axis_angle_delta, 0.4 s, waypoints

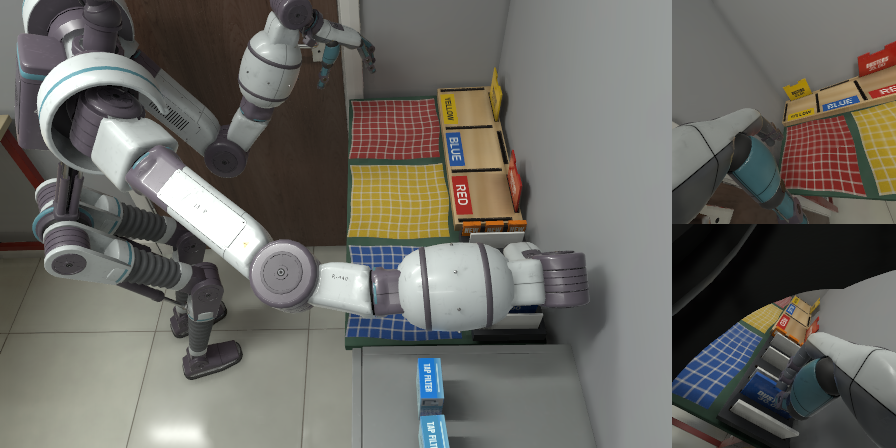R 695 -737 117, 0 0 -100, 44 90 0, 0, tips 21 46 152, 29 66 154, 6 67 154. L 654 -28 202, 0 0 -100, -100 0 0, 119, tips 21 14 152, 30 -130 154, 6 -130 154. Base. Camera 192 -1179 1125, 20 59 -78, 91 -41 -8

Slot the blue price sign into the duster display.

right position: -0.4 1.5 9.3; rotation: 0.17 -0.04 -0.98 3.8; gripper: 0.0; thumb: 0.1 1.4 -0.4; index: 0.0 -1.2 -0.5; middle: 0.0 -0.4 -0.2
left position: 0.0 0.0 0.0
